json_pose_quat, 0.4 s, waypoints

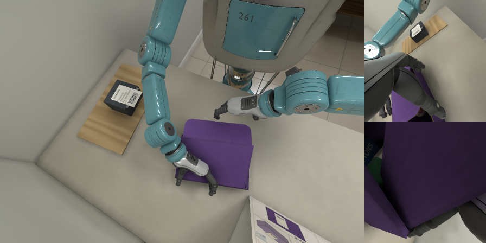R 647 -42 77, 65 14 -75, -17 98 3, 94, tips 15 -8 124, 21 101 125, 4 101 125. L 398 20 153, -6 5 -100, -17 98 5, 96, tips 15 12 123, 21 -106 124, 4 -107 125. Base. Camera 641 -24 657, -31 -22 -93, -35 93 -10
{"right": {"position": [0.647, -0.042, 0.077], "rotation": [0.352, -0.074, 0.932, 0.046], "gripper": 0.094, "thumb": [0.015, -0.008, 0.124], "index": [0.021, 0.101, 0.125], "middle": [0.004, 0.101, 0.125]}, "left": {"position": [0.398, 0.020, 0.153], "rotation": [0.027, 0.087, -0.996, -0.025], "gripper": 0.096, "thumb": [0.015, 0.012, 0.123], "index": [0.021, -0.106, 0.124], "middle": [0.004, -0.107, 0.125]}, "base": [0.000, 0.000, 0.000]}

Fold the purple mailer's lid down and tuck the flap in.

{"right": {"rotation": [0.354, -0.074, 0.931, 0.048], "thumb": [0.016, -0.008, 0.125], "index": [0.021, 0.102, 0.125]}, "left": {"position": [0.395, 0.021, 0.168], "rotation": [0.178, 0.086, -0.979, -0.053], "middle": [0.004, -0.106, 0.125]}}
